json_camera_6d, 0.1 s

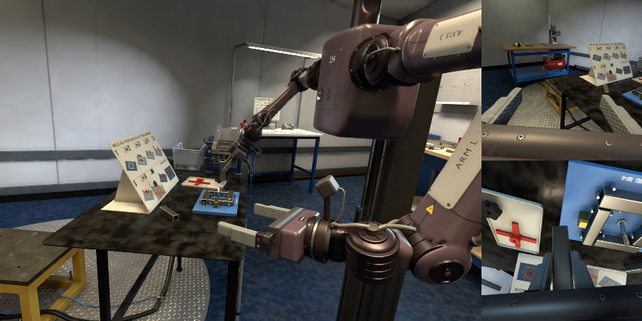R -73 34 1255, -61 75 25, 14 41 -90, 25. L 7 105 486, -84 -11 52, 53 -11 84, 110. Base. Camera 462, 7 -97 -23
{"right": {"position": [-0.073, 0.034, 1.255], "rotation": [0.777, 0.519, 0.356, 0.138, 0.412, -0.901], "gripper": 0.025}, "left": {"position": [0.007, 0.105, 0.486], "rotation": [0.034, -0.987, -0.157, 0.534, -0.115, 0.838], "gripper": 0.110}, "base": [0.000, 0.000, 0.000]}

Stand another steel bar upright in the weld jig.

{"right": {"position": [-0.075, 0.045, 1.230], "rotation": [0.758, 0.633, 0.156, -0.012, 0.253, -0.967], "gripper": 0.000}, "left": {"position": [0.007, 0.105, 0.486], "rotation": [0.034, -0.987, -0.157, 0.534, -0.115, 0.838], "gripper": 0.110}, "base": [0.000, 0.000, 0.000]}
